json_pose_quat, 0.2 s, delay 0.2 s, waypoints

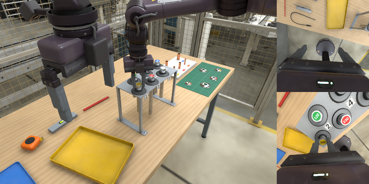R 628 -240 247, 0 0 -100, -79 -61 1, 27. L 531 117 457, 0 0 -100, 0 -100 0, 110. Camera 311 315 663, 41 -71 -58, -87 -49 -2
{"right": {"position": [0.628, -0.240, 0.247], "rotation": [0.002, 0.898, -0.440, -0.002], "gripper": 0.027}, "left": {"position": [0.531, 0.117, 0.457], "rotation": [0.001, -1.000, 0.000, 0.000], "gripper": 0.110}}

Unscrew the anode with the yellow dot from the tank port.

{"right": {"position": [0.628, -0.239, 0.247], "rotation": [0.001, 0.920, -0.393, 0.000], "gripper": 0.000}, "left": {"position": [0.530, 0.116, 0.457], "rotation": [0.000, -1.000, 0.000, 0.000]}}
